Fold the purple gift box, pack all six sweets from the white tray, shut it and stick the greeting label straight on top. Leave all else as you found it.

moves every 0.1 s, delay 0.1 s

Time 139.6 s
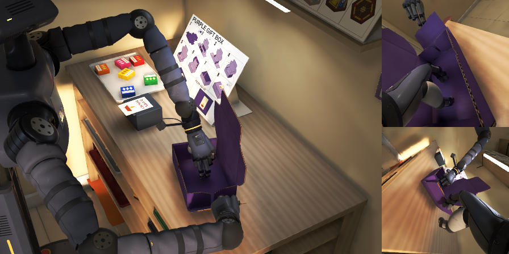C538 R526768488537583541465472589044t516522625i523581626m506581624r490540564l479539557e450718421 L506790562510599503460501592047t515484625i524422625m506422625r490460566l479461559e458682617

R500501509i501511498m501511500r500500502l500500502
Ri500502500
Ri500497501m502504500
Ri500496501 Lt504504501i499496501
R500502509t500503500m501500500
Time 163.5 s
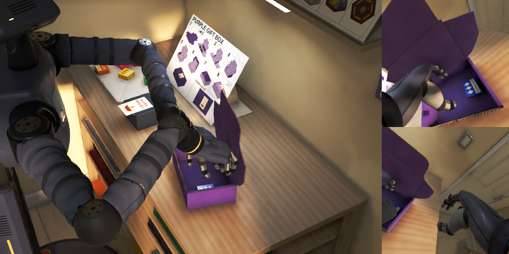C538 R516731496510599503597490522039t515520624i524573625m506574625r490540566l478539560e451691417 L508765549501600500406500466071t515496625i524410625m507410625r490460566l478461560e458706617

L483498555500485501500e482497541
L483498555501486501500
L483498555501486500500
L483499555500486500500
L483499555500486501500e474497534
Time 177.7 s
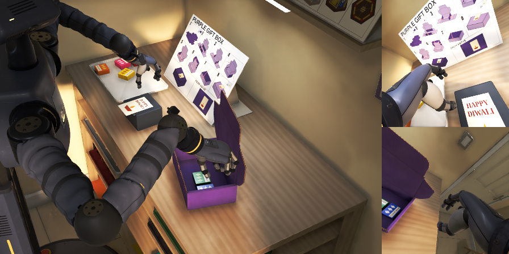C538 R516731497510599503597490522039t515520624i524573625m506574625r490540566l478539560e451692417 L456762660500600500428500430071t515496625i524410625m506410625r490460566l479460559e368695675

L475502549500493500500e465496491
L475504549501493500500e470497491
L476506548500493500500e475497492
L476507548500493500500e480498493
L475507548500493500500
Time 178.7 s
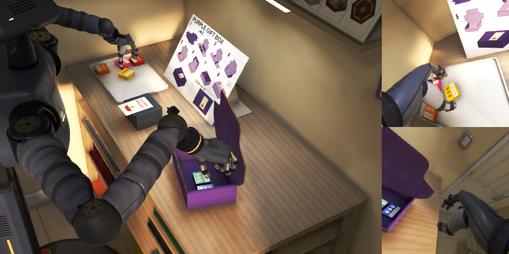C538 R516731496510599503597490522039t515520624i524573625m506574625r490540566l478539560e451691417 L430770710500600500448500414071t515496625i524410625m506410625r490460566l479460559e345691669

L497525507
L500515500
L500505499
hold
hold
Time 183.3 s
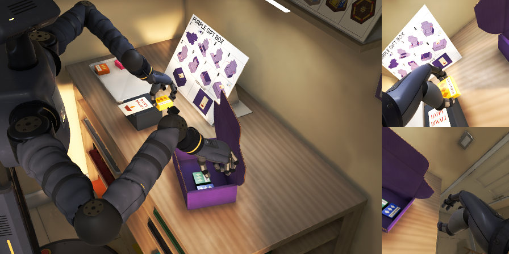C538 R516731496510599503597490522039t515520624i524573625m506574625r490540566l478539560e451691417 L474762622500600500414500449051t515487624i523421626m506421625r490458556l478458551e400699673

L525500450500508500500e552503478
L525500450500508500500
L525501451500508500500
L526500451500508499500
L527500452499507499500e540503466
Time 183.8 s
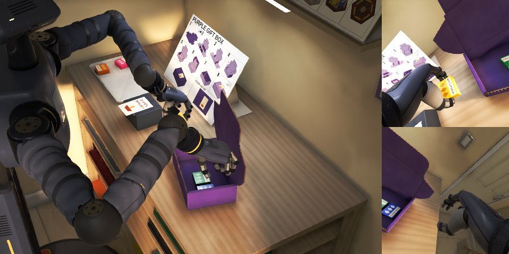C538 R516731496510599503597490522039t515520624i524573625m506574625r490540566l478539560e451692417 L488763596500600500407500462051t515487624i523421626m506421625r490458556l478458551e427702661

L527499452499507500500e538500463
L528500452500508500500e534501463
L527503453500508499500t500482497i500509498r499499499e530504462
L525508458500507499500
L515516474
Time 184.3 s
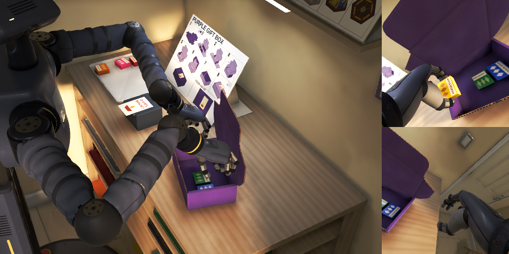C538 R516731496510599503597490522039t515520624i524573625m506574625r490540566l478539560e451691417 L502764570500600500403500475051t515487624i523422625m506421625r490458556l478458551e447704641

L505522491
L500517500
hold
hold
hold
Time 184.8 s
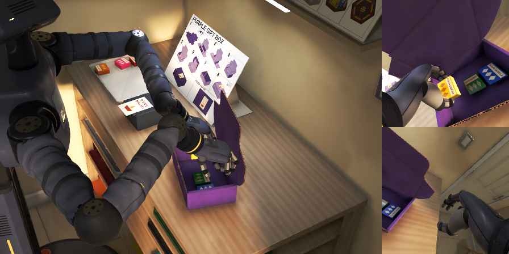C538 R516731497510599503597490522039t515520624i524573625m506574625r490540566l478539560e451692417 L505771566500600500403500477051t515487624i524422625m506421625r489457556l478458551e450708634

L500510500
L500523501
L499535501e498516496
L499539501e498517495
L500529500
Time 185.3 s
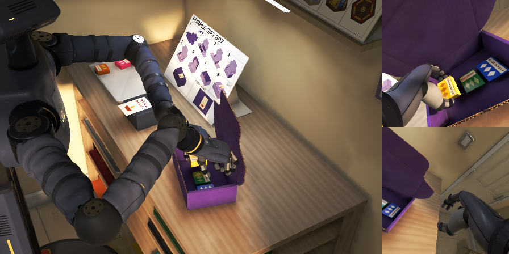C538 R516731497510599503597490522039t515520624i524573625m506574625r490540566l478539560e451691417 L505781566500600500403500477051t514487624i524422625m506421625r489457556l478458551e450713633

L500517500t501486499i500507500m500507499
L500506500t500495500i500502500m500502500
L499502500500501500500t500501500i500499500m500499500
Lt500502500i500498500m500498500
Lt500503500i500497500m500497500
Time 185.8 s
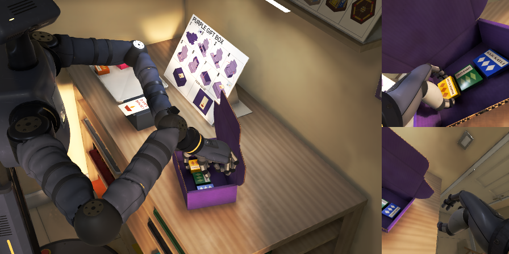C538 R516731496510599503597490522039t515520624i524573625m506574625r490540566l478539560e451692417 L505788566500600500402500478054t514489624i524420625m506420625r489457556l478458551e449717632

Lt500504500i500496500m500496500
Li500495500m500495500r500501504l501502503
Lt500501500r500501503l500501503
Lr500502507l500501504
Lr500501503l500501502
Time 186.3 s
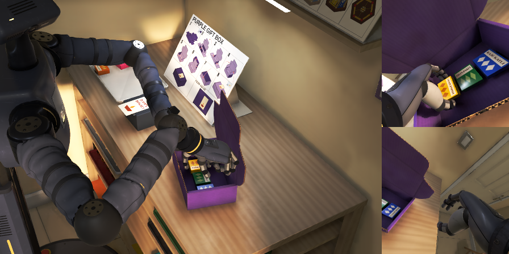C538 R516731496510599503597490522039t515520624i524573625m506574625r490540566l478539560e451692417 L505788566500600500402500478063t514493624i524415625m506414625r490458559l478459553e449717632

Lt501500500l501503504
Lr500500502l501502503
Ll501500504
L500498500t500501500i500499500m500499500l501500502
L500488500r500500502
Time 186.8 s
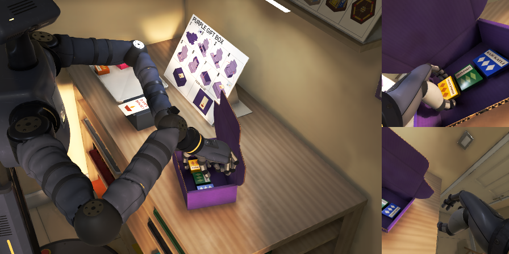C538 R516731496510599503597490522039t515520624i524573625m506574625r490540566l478539560e451692417 L505788566500600500402500478063t515492624i524415625m506414625r490459563l479461559e449717632

L500475501t500504500i500496500m500496500r500500502l500500501
L499460503t500503500e502478507
L496452507500498500500t500503500i500497500m500497500e500472512
L491457521500494500500r500500501e493476520
L485469536500488501500e485482528
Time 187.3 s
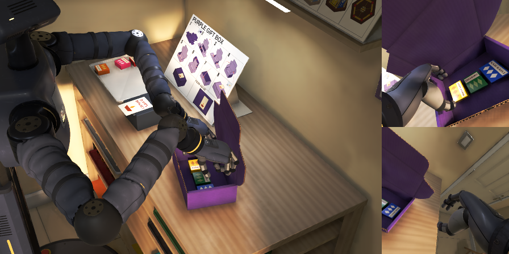C538 R516731496510599503597490522039t515520624i524573625m506574625r490540566l478539560e451691417 L504770568501600500403501476071t515496624i524411625m506410625r490459565l478461560e449709635

L481482547500485501500
L479491551500484500500
L478497553500484501500
L479497553500484501500e469494531
L479498552500484500500e468494528
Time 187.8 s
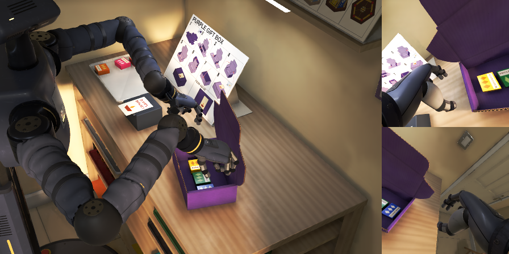C538 R516731497510599503597490522039t515520624i524573625m506574625r490540566l478539560e451691417 L494763594500600500413500451071t515496624i524410625m506410625r490460566l478461560e437704652

L479498552501484500500e466495527
L479499553501484501500e464496525
L480499553500484501500e463496522
L480499553500484500500e462495520
L479500553500484500500e461495518
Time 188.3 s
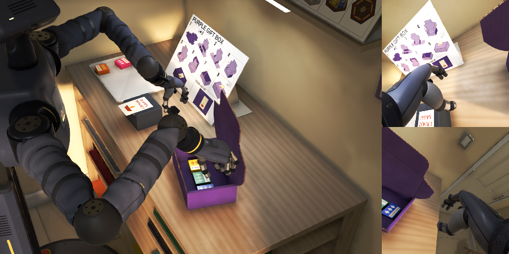C538 R516731497510599503597490522039t515520624i524573625m506574625r490540566l478539560e451691417 L483762622500600500431500427071t515496624i524410625m506410625r490460566l478461560e419701666

L479499553500484500500e461495515
L479499553501484501500
L480499553501484501500
L480500552500484500500
L480499553500484500500
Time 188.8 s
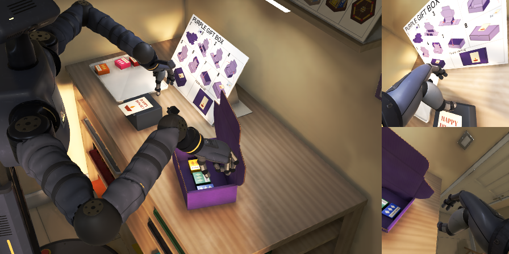C538 R516731496510599503597490522039t515520624i524573625m506574625r490540566l478539560e451691417 L472762650500600500455500410071t515496624i524410625m506410625r490460566l478461560e398699674

L479499553500484500500
L479500553501484500500
L479502553501484500500
L480503552500484500500
L480504552500484500500
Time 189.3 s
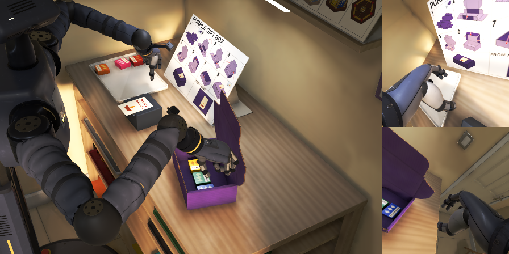C538 R516731496510599503597490522039t515520624i524573625m506574625r490540566l478539560e451691417 L461762679500600500484500401071t515496624i524410625m506410625r490460566l478461560e382697676

L480505552501484500500
L480504553501484500500
L480504553500484500500
L479504553500484500500
L479505552501484500500
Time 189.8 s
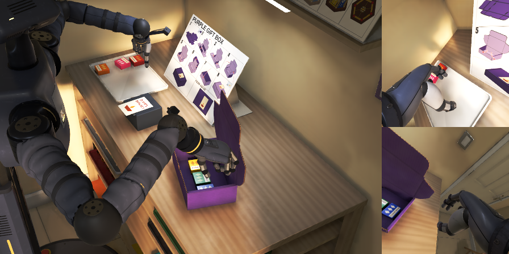C538 R516731496510599503597490522039t515520624i524573625m506574625r490540566l478539560e451691417 L451765707500600499513499401071t515496624i524410625m506410625r490460566l478461560e376696676

L480505552501484500500
L480505552501484500500
L480505552501484500500e515501501
L481512548501486500500e522504501
L485519541501488500500e525507499
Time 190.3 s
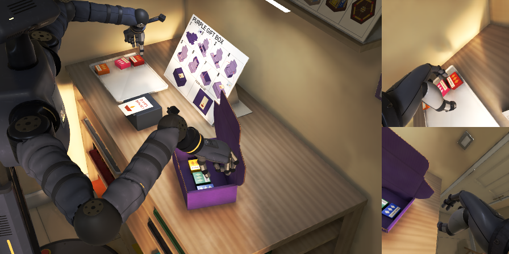C538 R516731497510599503597490522039t515520624i524573625m506574625r490540566l478539560e451691417 L440768735500600500541500409071t515496624i524410625m506410625r490460566l478461560e379697676

L491526524501493500500
L498525508
L500517500
hold
L500500499500500500500
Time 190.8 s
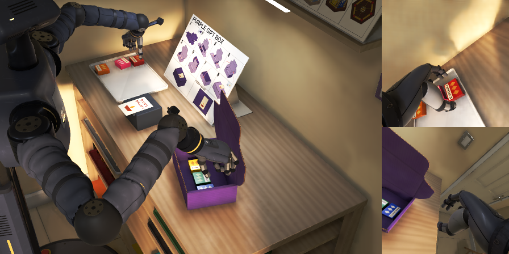C538 R516731497510599503597490522039t515520624i524573625m506574625r490540566l478539560e451692417 L437779743500600500549500413071t515496624i524410625m506410625r490460566l478461560e388701675

hold
L501502500
L501510502500502500500
L501518504500503500500i500501500
L500520503t500495500i499503500m500503500r500500499l501500499
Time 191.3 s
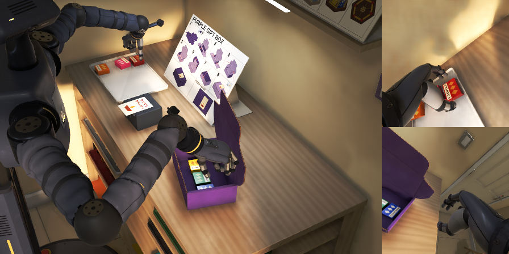C538 R516731496510599503597490522039t515520624i524573625m506574625r490540566l478539560e451692417 L437781744500600500548500412071t515496624i524410625m506410625r490460566l478461560e389702675

L500517501500501500500t500497500i500504500r501500500
L500510500t500495500i500505500m500505500
L500504499t500496500i500505500m500505500r500500501
Lt500496500i500505500m500505500
L499500500t500496500i500505500m500505500
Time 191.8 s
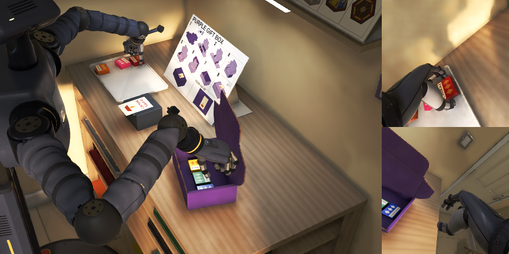C538 R516731497510599503597490522039t515520624i524573625m506574625r490540566l478539560e451692417 L437788744500600500546500411060t515491624i524417625m506416625r490460566l479461559e392705675

Lt500496500i500505500m500505500
Lt500496500i500505500m500505500
Lt500501500i499500500m500505500
Lt500496500i500502500m500502500r500500499
Lt501488499i499504500m500504499r500500497l500499498
Lt501481498i500508499m500506498l500500497
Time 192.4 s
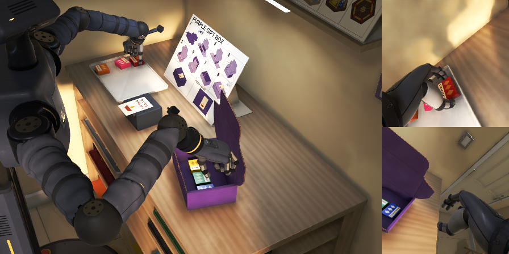C538 R516731497510599503597490522039t515520624i524573625m506574625r490540566l478539560e451692417 L437788744500600500546500411054t515490624i523420625m506421626r490460566l479461559e392705675

Lt501481498m500507498r500500497
Lt501481498i499510499m500509498r500500497l501500498
L500500500m500510498r500500497l501499498
L500498500t501482497i499510499r500500497l501499498
L500488500r500500497l500500498
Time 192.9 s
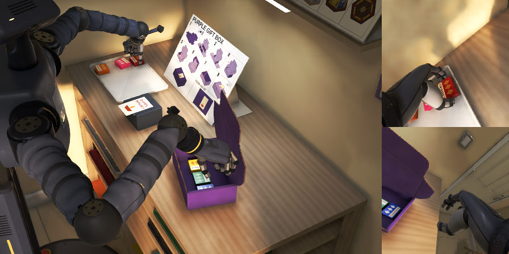C538 R516731496510599503597490522039t515520624i524573625m506574625r490540566l478539560e451692417 L437788744500600500546500411051t515487625i524421625m506421625r490460562l479461555e392705675

L500476499
L503462493500502500500r500499497l500500498
L506455484500504500500
L512465468500508500500
L517480455500512500500r499499499l500499499
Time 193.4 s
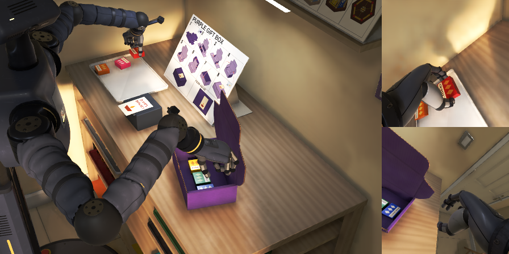C538 R516731497510599503597490522039t515520624i524573625m506574625r490540566l478539560e451692417 L438773741500600500544500410051t515487624i524421625m507421625r490459558l479460552e385699676

L520491448500513501500
L521494446499514501500
L521495445499514500500r500499499l500499499
L520494446499514500500
L520494446499514500500
